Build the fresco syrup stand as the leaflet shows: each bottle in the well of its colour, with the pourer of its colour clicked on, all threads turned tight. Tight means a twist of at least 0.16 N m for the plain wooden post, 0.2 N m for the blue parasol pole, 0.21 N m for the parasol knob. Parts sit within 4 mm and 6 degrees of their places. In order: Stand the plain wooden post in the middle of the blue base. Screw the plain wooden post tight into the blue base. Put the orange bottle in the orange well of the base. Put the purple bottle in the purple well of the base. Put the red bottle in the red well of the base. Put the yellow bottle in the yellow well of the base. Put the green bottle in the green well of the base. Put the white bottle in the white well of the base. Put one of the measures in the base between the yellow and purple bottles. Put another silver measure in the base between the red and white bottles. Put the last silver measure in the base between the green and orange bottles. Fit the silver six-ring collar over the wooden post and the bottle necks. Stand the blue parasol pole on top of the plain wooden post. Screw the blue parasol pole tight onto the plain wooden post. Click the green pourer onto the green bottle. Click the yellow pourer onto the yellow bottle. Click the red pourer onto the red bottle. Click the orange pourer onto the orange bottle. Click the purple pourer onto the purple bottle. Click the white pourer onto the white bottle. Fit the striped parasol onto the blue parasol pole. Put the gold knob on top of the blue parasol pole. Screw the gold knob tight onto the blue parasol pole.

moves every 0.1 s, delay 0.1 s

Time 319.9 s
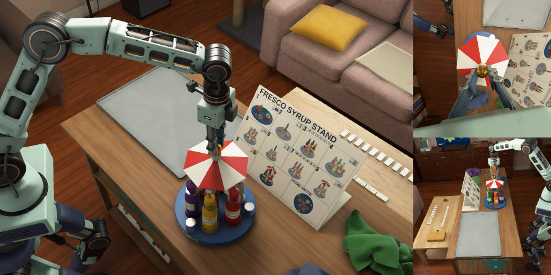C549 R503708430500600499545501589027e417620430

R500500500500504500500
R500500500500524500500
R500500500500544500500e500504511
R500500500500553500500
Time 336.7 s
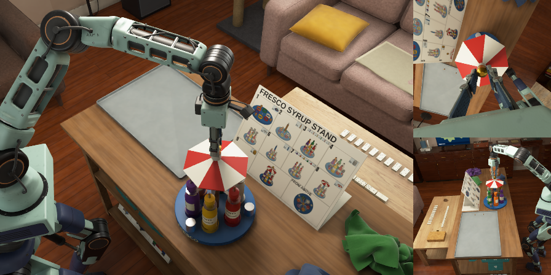C549 R503708430500600500473500404027e418631450

R500500500500554500500e503514514
R500500500500554500500
R500500501500556500500
R500500500500555500500e504515511
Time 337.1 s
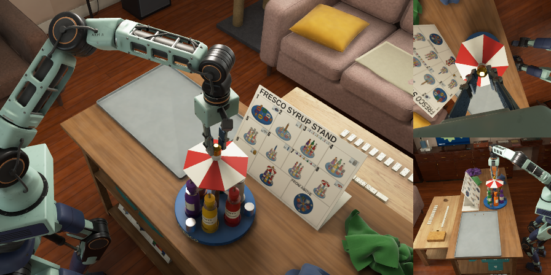C549 R503708430500600500411500455027e419637456

R500500500500555500500
R500500500499554500500
R500500500500554500500e504515510
R500500500500554500500
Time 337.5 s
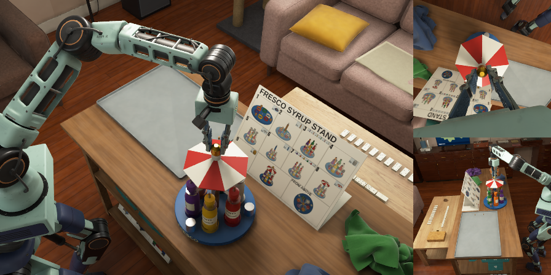C549 R503708430500600499406500535027e421642460

R500500500500555500500
R499500500500555500500e504515507
R500500500500555500500
R500500500500550500500
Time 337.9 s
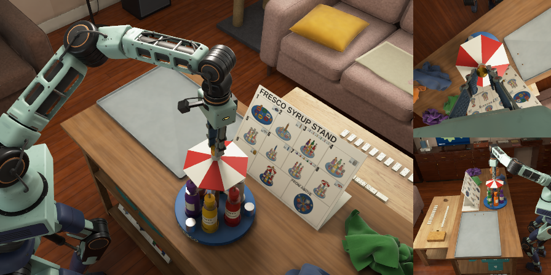C549 R503708430500600500464500593027e423649463

R500500500500532500500
hold
R500499500500502500500
hold
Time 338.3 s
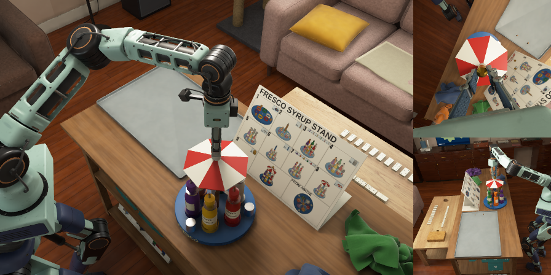C549 R503708430500600500501500600027e424652464

hold
R499499500500500500514
hold
hold
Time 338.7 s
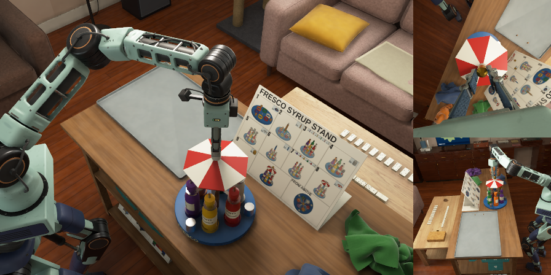C549 R503708430500600500502500600035e423651464

hold
R501501500500496500500e501503501
R500501500500477500500e499499500
R500500500500458500500
